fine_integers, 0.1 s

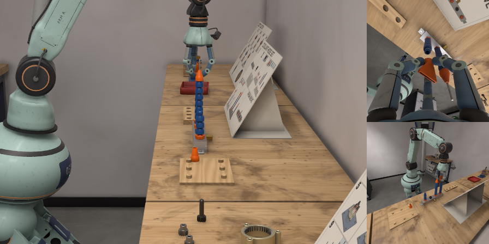R 461 90 1066, -2 0 -100, 24 -97 0, 19, tips 0 -17 146, 16 9 145, -14 8 146. Base. Camera 405 -1854 1410, 1 97 -25, 100 -1 0
46139,8989,106574,31165,3745,-330,1866,0,-1687,14580,1607,893,14518,-1446,840,14577,0,0,0

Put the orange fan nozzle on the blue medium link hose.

46148,8992,105174,31179,3759,-215,390,0,19,13677,-457,-303,13238,754,-523,13095,0,10,0
